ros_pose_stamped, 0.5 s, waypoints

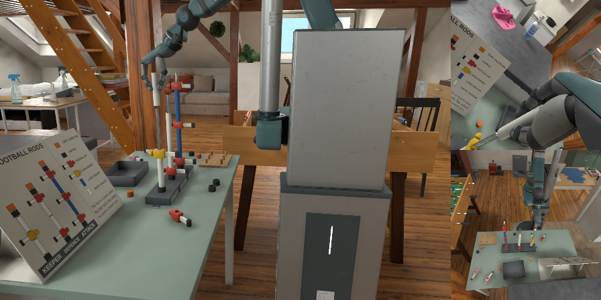R 88 543 396, 0 0 -100, 8 100 0, 11, tips 15 31 124, 21 57 125, 4 57 125. Base. Camera -954 154 504, 95 15 -28, 15 -99 0
pose: {position: {x: 0.0879, y: 0.5425, z: 0.3956}, orientation: {x: -0.040, y: -0.999, z: -0.002, w: 0.000}}
gripper: {position: 0.0113}
thumb: {thumb_x: 0.0149, thumb_y: 0.0310, thumb_z: 0.1240}
index: {index_x: 0.0212, index_y: 0.0575, index_z: 0.1251}
middle: {middle_x: 0.0037, middle_y: 0.0571, middle_z: 0.1249}
base: {forward: 0.0000, left: 0.0000, turn_left: 0.000}

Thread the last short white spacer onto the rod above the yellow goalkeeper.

pose: {position: {x: 0.0871, y: 0.5424, z: 0.3839}, orientation: {x: -0.041, y: -0.999, z: -0.002, w: -0.001}}
gripper: {position: 0.0000}
thumb: {thumb_x: 0.0158, thumb_y: 0.0426, thumb_z: 0.1208}
index: {index_x: 0.0208, index_y: 0.0501, index_z: 0.1217}
middle: {middle_x: 0.0045, middle_y: 0.0522, middle_z: 0.1223}
base: {forward: 0.0001, left: 0.0000, turn_left: -0.002}
